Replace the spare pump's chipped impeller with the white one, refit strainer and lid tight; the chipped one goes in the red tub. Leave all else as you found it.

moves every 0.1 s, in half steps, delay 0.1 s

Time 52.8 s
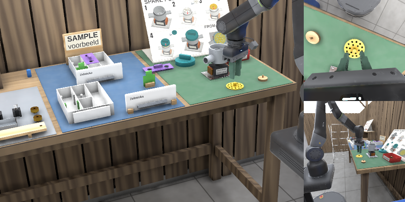C526 R574700709500600500431500427030e610577653

R503530499
R501536498
R501532498
R501522498
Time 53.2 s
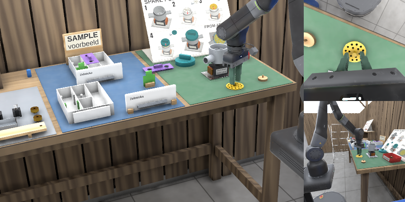C526 R574707709500600500431500427030e606579656

R503510499
hold
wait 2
R500500500500500500470
hold
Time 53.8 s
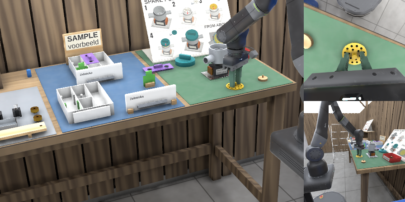C526 R574708709500600500431500427030e605579657

hold
hold
hold
hold
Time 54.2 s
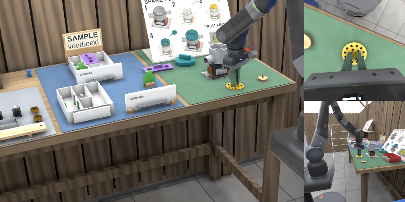C526 R574708709500600500431500427012e605579657

R503492499
R503480499
R501466498
R501452498
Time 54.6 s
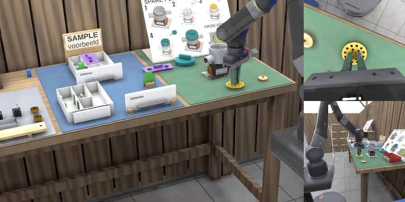C526 R574704709500600500431500427012e607578655

R502440501
R501426503500502500500
R497412510500506500500
R494398519500506500500
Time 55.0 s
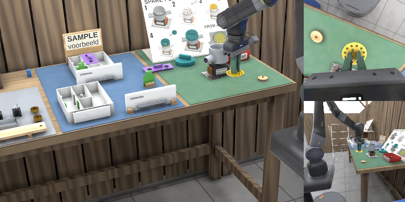C526 R574689710500600501430500429012e615575648

R489404534498506499500
R483420547498506499500
R476446564500506500500
R470470581500506500500
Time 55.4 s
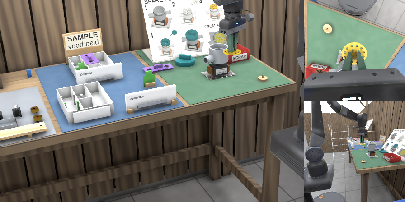C526 R570671720500600500427500432012e616575649

R468490590500506500500
R467502592500506500500
R474512578502504501500
R483520553502504501500
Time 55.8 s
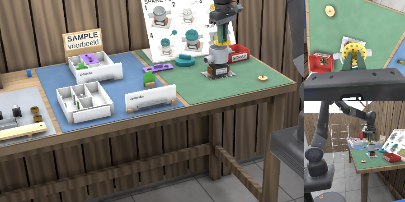C526 R563671739500600499424500435012e606581663

R491520529
R497516510
R500510500
hold
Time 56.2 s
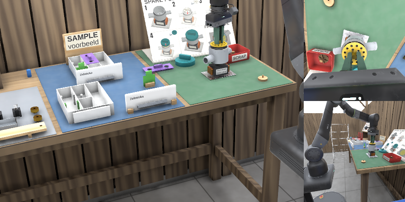C526 R561675743500600500423500436012e603583667

R503500499
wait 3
R501500498
R501504498
R501506498
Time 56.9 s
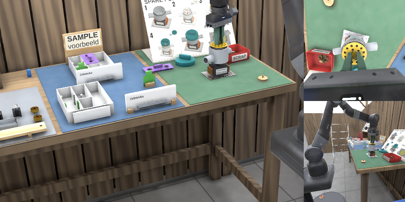C526 R561675743500600500423500436012e603583667

R503508499
R503508499
R501508498
R501508498
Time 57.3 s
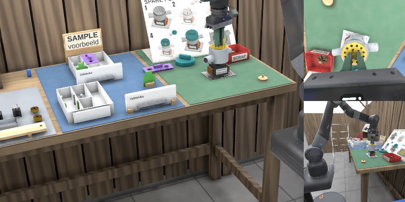C526 R561677743500600500423500436012e603584668

R503510499
R503510499
R503508499
R501508498
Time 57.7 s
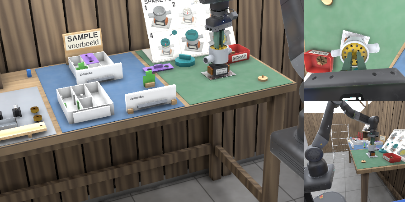C526 R561680743500600500423500436012e602584668

R501508498
R501508498
R503506499
hold
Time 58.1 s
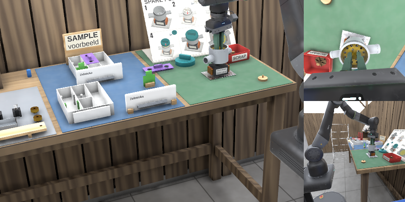C526 R561682742500600500423500436012e602585669

hold
R501498498
hold
hold
R503498499
R503498499500500500518
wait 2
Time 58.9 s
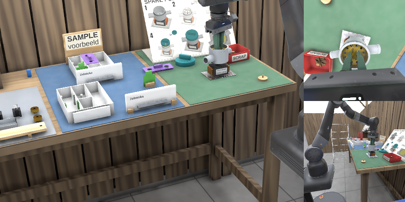C526 R561682743500600500423500436025e602585669

hold
R501494498
R503484499
R503474499
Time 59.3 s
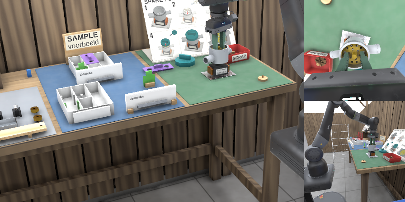C526 R561680743500600500423500436030e602584668

R503470499
R501474498
R501484498
hold
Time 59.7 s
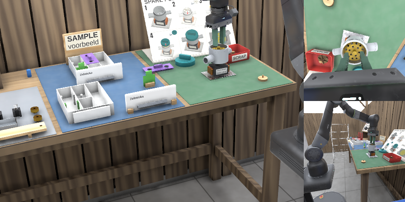C526 R561675742500600500423500436030e603583667

hold
R493500510500500500540
R478500524500498500540
R456502547500496500540
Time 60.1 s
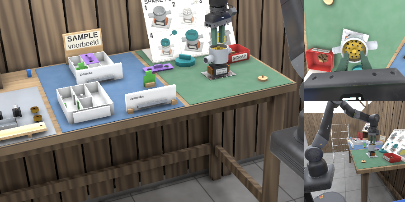C526 R559675745500600500424500435030e601585669

R437504568500496500540
R426510584500494500540
R420518588502494501539
R418530588501494503500
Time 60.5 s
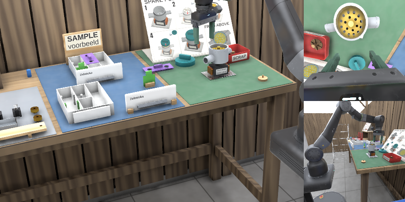C526 R543678762501600500426500432103e588599684

R422542582501494503500
R439558567502494501500
R458566548502494501500
R478556524
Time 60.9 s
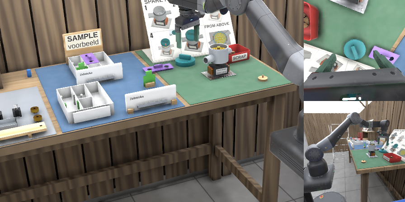C526 R529690777501600500429500429103e576621697

R493540510501498503500
R500518500
R503506499
R503498499500500500500
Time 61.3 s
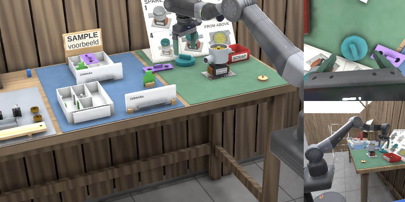C526 R528695778500600500430500429103e575623699

hold
hold
R503514499
R503528499
